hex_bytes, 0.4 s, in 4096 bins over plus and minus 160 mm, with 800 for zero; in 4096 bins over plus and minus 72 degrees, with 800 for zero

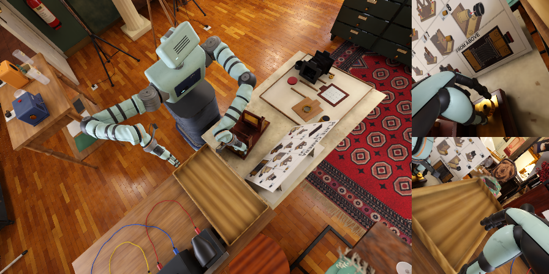R -329 783 263, 0 100 0, 77 0 -64, 81, tips 13 -10 103, 18 89 104, 3 90 105. L -1 990 344, 0 100 0, -95 0 30, 4, tips 1 -29 105, 25 -53 106, 6 -38 58. Base. Camera 1037, -18 89 41, 98 20 0

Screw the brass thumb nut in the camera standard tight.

800800800800800800000800800800800800800800800800800800800800800800D578588698007AE79B802800800800800800800
